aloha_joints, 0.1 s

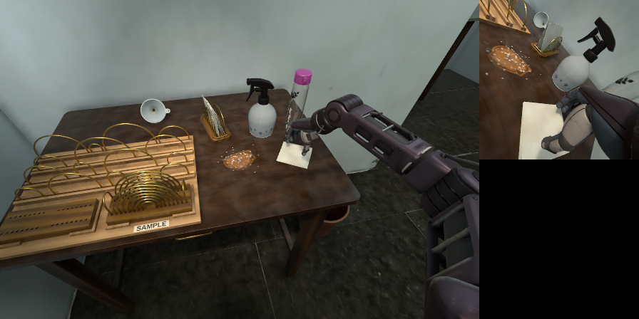R joints 61 55 -58 80 73 -57 0, 594 -291 783, 0 1 -100, 94 34 1, 54, tips 13 6 105, 18 73 106, 4 73 105, -11 74 103, -23 75 91. Torso joints 523. Base. Head -12 46. Camera 130 -19 1246, 68 -14 -72, -20 -98 0
[1.065, 0.953, -1.017, 1.397, 1.267, -0.994, 0.004, 0.68, 0.013, 0.006, 0.105, 0.018, 0.073, 0.106, 0.004, 0.073, 0.105, -0.011, 0.074, 0.103, -0.023, 0.075, 0.091, 0.523, 0.000, 0.000, 0.000, -0.203, 0.797]

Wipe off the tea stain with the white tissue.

[1.024, 0.946, -1.022, 1.394, 1.247, -0.951, 0.010, 0.68, 0.013, 0.006, 0.105, 0.018, 0.073, 0.106, 0.004, 0.073, 0.105, -0.011, 0.074, 0.103, -0.023, 0.075, 0.092, 0.523, 0.000, 0.000, 0.000, -0.201, 0.796]
